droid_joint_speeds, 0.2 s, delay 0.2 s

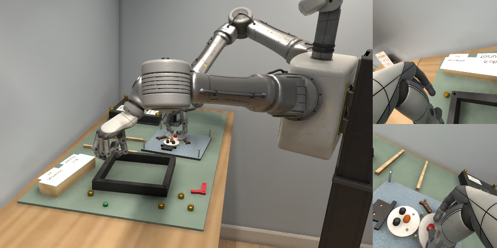R joints 104 42 -112 111 -130 49 -68, 573 -47 41, -1 12 -99, 100 8 0, 7, tips 17 34 122, 18 67 123, 7 47 77, -10 43 70. L joints 78 85 -93 135 56 -92 134, 539 411 119, 0 0 -100, -46 -89 0, 14, tips 16 -29 122, 18 -72 124, 7 -47 80, -11 -44 71. Torso joints 655. Base. Camera -131 1250 635, 42 -84 -35, -88 -47 6

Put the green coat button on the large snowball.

[0.00, 0.01, 0.00, 0.00, 0.01, 0.00, -0.01, 0.86, 0.006, 0.007, -0.002, 0.000, -0.005, 0.001, 0.000, -0.001, 0.006, 0.000, 0.000, 0.000, 0.00, -0.01, 0.00, -0.01, 0.00, 0.00, 0.00, 0.86, 0.000, 0.000, 0.000, 0.000, 0.000, 0.000, 0.000, 0.000, 0.000, 0.000, 0.000, 0.000, 0.001, 0.000, 0.000, 0.00]
